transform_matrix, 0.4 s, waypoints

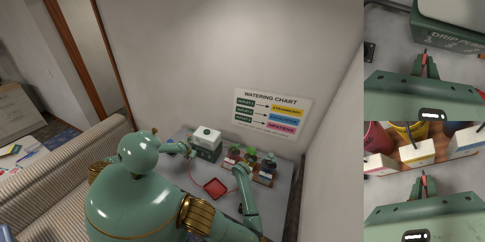R 515 -358 61, 50 -8 -86, -15 -99 0, 14. L 567 -3 59, 50 -6 -86, -14 -99 -1, 13. Base. Camera -163 -356 954, 71 40 -58, 43 -90 -9
right matrix: 0.855 -0.152 0.496 0.515 -0.130 -0.988 -0.078 -0.358 0.503 0.002 -0.865 0.061; gripper: 0.014
left matrix: 0.855 -0.139 0.499 0.567 -0.124 -0.990 -0.064 -0.003 0.503 -0.007 -0.864 0.059; gripper: 0.013
base: 0.000 0.000 0.000

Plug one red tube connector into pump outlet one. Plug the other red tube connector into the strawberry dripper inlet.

right matrix: 0.849 -0.134 0.511 0.523 -0.110 -0.991 -0.077 -0.359 0.517 0.009 -0.856 0.061; gripper: 0.000
left matrix: 0.827 -0.170 0.536 0.576 -0.147 -0.985 -0.086 -0.004 0.543 -0.008 -0.840 0.060; gripper: 0.000
